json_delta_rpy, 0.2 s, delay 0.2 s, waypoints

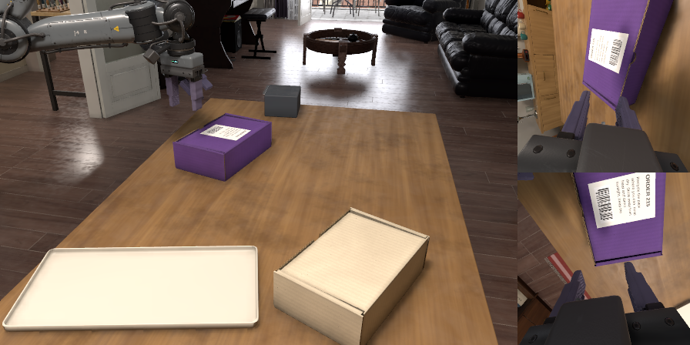R 204 -91 175, 0 0 -100, 100 -1 0, 60. L 147 59 154, 77 -1 -64, -64 0 -77, 40. Base. Camera 902 -964 552, -43 77 -46, 87 49 -1

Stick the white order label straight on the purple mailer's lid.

{"done": true}
